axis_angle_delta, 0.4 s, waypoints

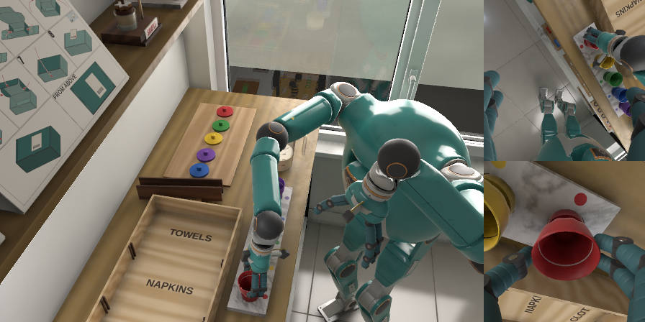R 592 59 81, 20 -7 -98, 29 96 -1, 59, tips 0 -38 145, 12 37 146, -12 38 146. L 471 247 411, 21 -20 -96, 16 -96 23, 126, tips 0 75 145, 12 -74 147, -12 -74 147. Base. Camera 939 663 1170, -36 -65 -67, -86 51 -3

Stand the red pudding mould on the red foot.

right position: 0.0 0.0 -0.3; gripper: 4.4; thumb: 0.0 0.3 0.0; index: 0.0 -0.3 0.0; middle: 0.0 -0.2 0.0
left position: 0.0 0.0 0.0
base: 0.0 0.0 0.0
